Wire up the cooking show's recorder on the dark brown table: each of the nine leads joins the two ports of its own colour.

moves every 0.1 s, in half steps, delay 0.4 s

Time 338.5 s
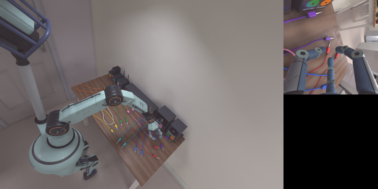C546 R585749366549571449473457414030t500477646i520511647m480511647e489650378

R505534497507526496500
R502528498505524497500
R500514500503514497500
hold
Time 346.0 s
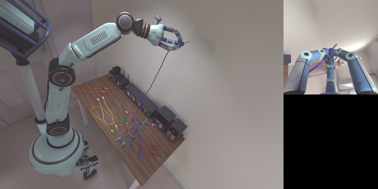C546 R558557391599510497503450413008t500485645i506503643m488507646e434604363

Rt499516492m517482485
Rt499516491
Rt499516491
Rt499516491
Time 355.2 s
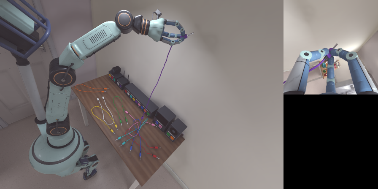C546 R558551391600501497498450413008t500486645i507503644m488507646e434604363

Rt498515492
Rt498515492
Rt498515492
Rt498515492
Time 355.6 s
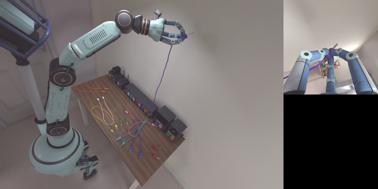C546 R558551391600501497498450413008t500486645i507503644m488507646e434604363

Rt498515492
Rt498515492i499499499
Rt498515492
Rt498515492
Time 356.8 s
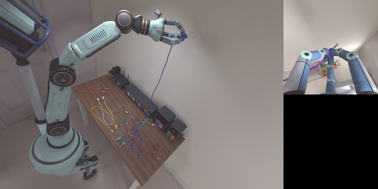C546 R558551391600501497498450413008t500486646i507503644m488507646e434604363

Rt498515492
Rt498515492
Rt498515492
Rt498515492
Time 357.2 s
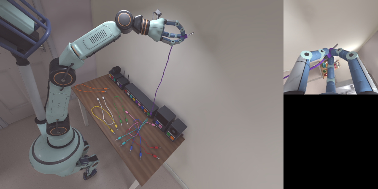C546 R558551391600501497498450413008t500486646i507503644m488507646e434604363

Rt498515492
Rt498515492
Rt498515492
Rt498515492
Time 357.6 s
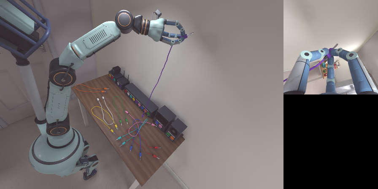C546 R558551391600501497498450413008t500486646i507503644m488507646e434604363

Rt498515492
Rt498515492
Rt498515492
Rt498515492
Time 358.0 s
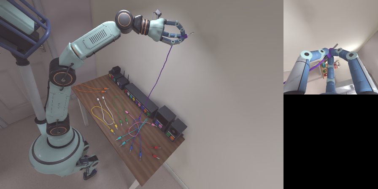C546 R558551391600501497498450413008t500486646i507503644m488507646e434604363

Rt498515492
Rt498515492
Rt498515492
Rt498515492
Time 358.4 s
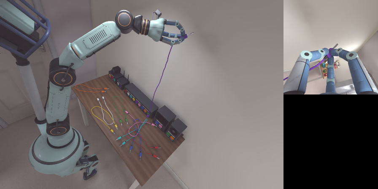C546 R558551391600501497498450413008t500486646i507503644m488507646e434604363

Rt498515492
Rt498515492
Rt498515492
Rt498515492
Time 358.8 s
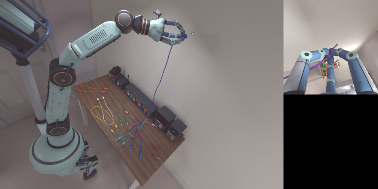C546 R558551391600501497498450413008t500486646i507503644m488507646e434604363

Rt498515492
Rt498515492
Rt498515492
Rt498515492
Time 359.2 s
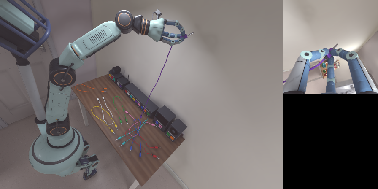C546 R558551391600501497498450413008t500486646i507503644m488507646e434604363

Rt498515492
Rt498515492
Rt498515492
Rt498515492
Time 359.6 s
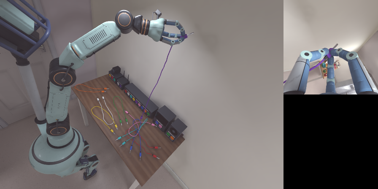C546 R558551391600501497498450413008t500486646i507503644m488507646e434604363

Rt498516492
Rt498516492
R498500502t498515491
R487500515500494500500t498515491
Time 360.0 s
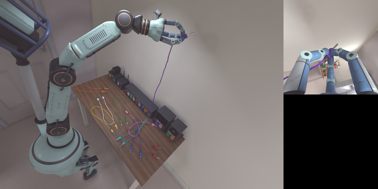C546 R558551391600501497498450413008t500486646i507503644m488507646e434604363

R474500528500486500500t498515491
R467500534500484500500t498515492
R467500536500484500500t498515492
R469502538500482500500t499513494i500500501m514485489
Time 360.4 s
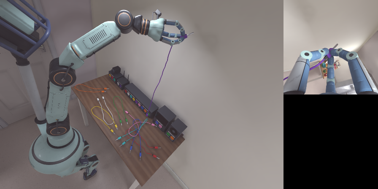C546 R558551391600501498499450413008t500486645i507503644m488507646e434604363

R471504535500482500500t499510495i501501501m511487491
R469504534500482500500t499511495m512487491
R466506538500482500500t499512494
R456506553500482500500t499513493i499499499m513486489
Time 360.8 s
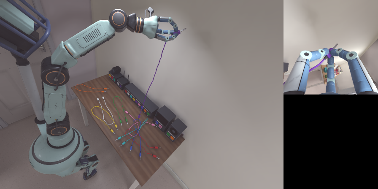C546 R551551399600501510509450414008t500486645i507503644m488507646e428602360

R444504568500480502500t499512494i500500499m512486491
R437504576500478502500t499513493i499499499m513486490
R437506574500478500500t499514492i496498498m515484488
R437508576500478500500t499516492i494496497m516483487
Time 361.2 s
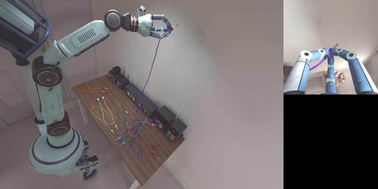C546 R544552406598500521518450416009t500485645i508504645m488507646e422601358

R439506573500476502500t499516491i493496496m517483486
R437510578498476502500t499515492i494497497
R437510578498478502500t499514493i496497498m516483487
R437512578497478505500t499514493i496498498
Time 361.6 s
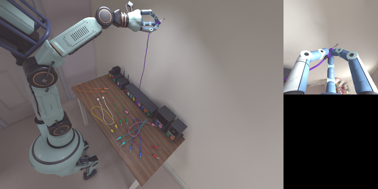C546 R531553422593501536531450419009t500486645i508504644m488507646e417600354

R439514575497478505500t499515492m517482486
R439514575497480505500t499516492
R439518573495482507500t499516491i497498498
R452528560494484508500t499515492m516482486
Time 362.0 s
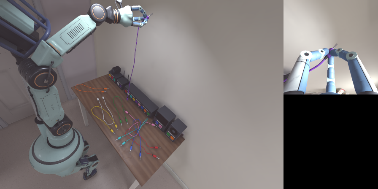C546 R516555440586502552546450426008t500486645i507503643m488507646e417600351

R463538547494486508500t499512493i500500501m513484489
R469544538494488508500t499514492i498499499m515483487
R471548535494488510500t499511495i502501502m512486491
R469554538492490510500t499512495i502501501
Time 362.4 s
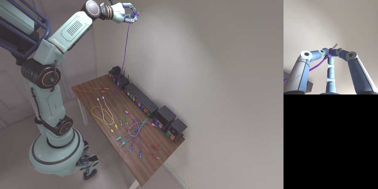C546 R503559456578508563557450435008t500486645i507503643m488507646e419600353

R470560540490490510500t499512494m512486490
R470564540490492508500t499512494i501500500
R473562535492494508500t499512493i499500499
R482540520495496505500t499512493
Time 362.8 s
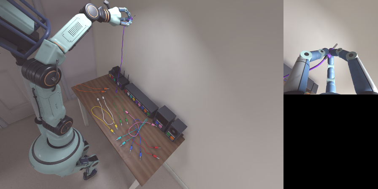C546 R497567464572514568565451442008t500486645i507503644m488507646e420600353

R494516508t499512494
Rt499512494
Rt499512494
Rt499512494
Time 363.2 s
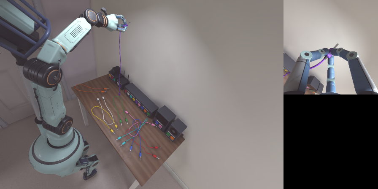C546 R490581472567523570571451449010t500486646i509504645m488507646e420601354

hold
R500520500497498503500
R500552498494498508500
R491576488490498510500
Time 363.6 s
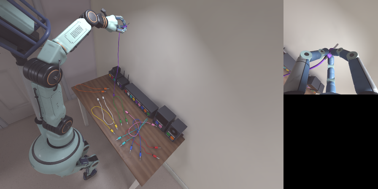C546 R489583473566525571572451450009t500486645i508504644m488507646e420601354

R480586474490498510500
R466580458490498508500t499513494i498498499m513486490
R456576448490498508500t499514493i496497498m515484489
R455572445490500508500t499515492i494496497m516483487
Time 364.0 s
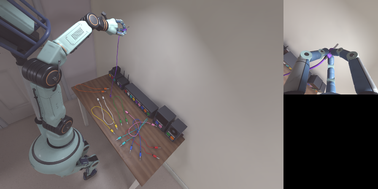C546 R489591473564529571574452452009t500486645i508504644m488507646e420600353

R457572444490502510500t499516491i493496496m517482486
R465576446490504510500t499516491i495497497
R472582449490506508500t499515491
R482588455492508508500t499515492m516483487
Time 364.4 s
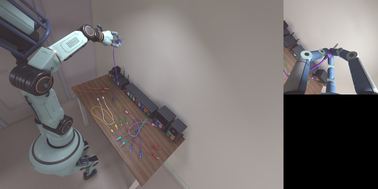C546 R482606465562537569577453456009t500486645i508504644m488508646e416600342

R491592459494508508500t499514493i496498498
R500594465494510508500t499514492m516482487
R507594468493510506500t499515492m517482486
R515600474493512506500t499513493i500500501m514483488
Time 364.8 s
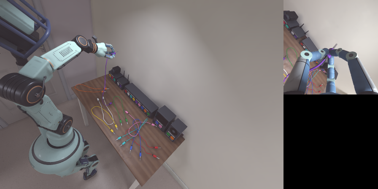C546 R474626452561546564579456457008t500486645i507503643m488508646e414602329

R520598479495514505500t499511494i501501501m512486490
R528596486497512505500t499511494i502501501
R535598490497512503500t499512494m513486490
R540594495497512503500t499512494
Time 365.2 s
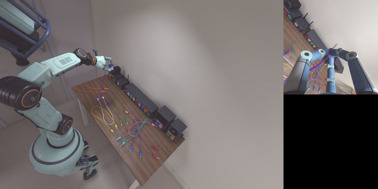C546 R475647444564551558577457453008t500486645i507503643m488507646e412603325

R543592501498510502500t499513493i498499499m514485489
R548592504500508502500t499512494i499500500m512486490
R553590507500508500500t499513494i497499499m514484489
R555588508t499514492i495497497m516483487
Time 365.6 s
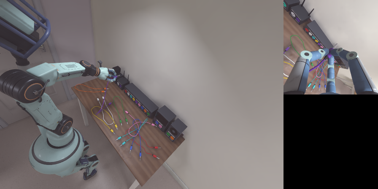C546 R482668441567554550574458447009t500486645i508504644m488508646e412601333

R554586512502504498500t499516492i493496496m517482486
R556586512t499516491
R554586512502500498500t499515492i495497497
R551586509503498497500t499514493m516482487
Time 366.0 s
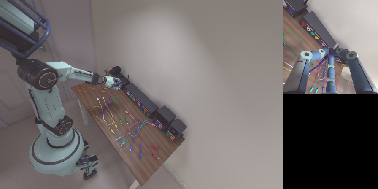C546 R492688442569555546571458443009t500486645i508504644m488508646e418600350

R549588509503496495500t499514493
R547588508503496495500t499514492i496498498m516482486
R544594506503494495500t499515492m517482486
R540594505503492495500t499515492
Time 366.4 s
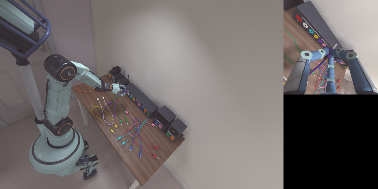C546 R504707445570554546570458442008t500486645i507503644m488508646e430604369

R536598504503492497500t499515492i497498498m516482486
R534598507503492497500t499515492
R535598509501492496500t499515492
R531582511501492496500t499515492
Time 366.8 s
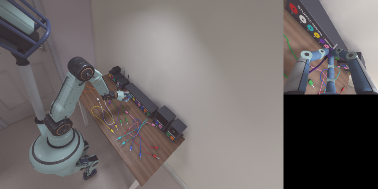C546 R514727447570551549571457444008t500486645i506503644m488507646e446615386

R523562513502492498500t499515492
R517546513502490500500t499512493i501500500m514484489
R512528510502492500500t499511494i502501501m512486490
R507516505502494498500t499511494
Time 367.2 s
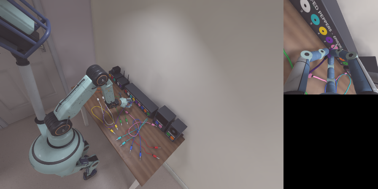C546 R522748449568549554573456448008t500486645i506503643m488507646e462632398

R502506502t499512494m513486490
Rt499512494
hold
hold
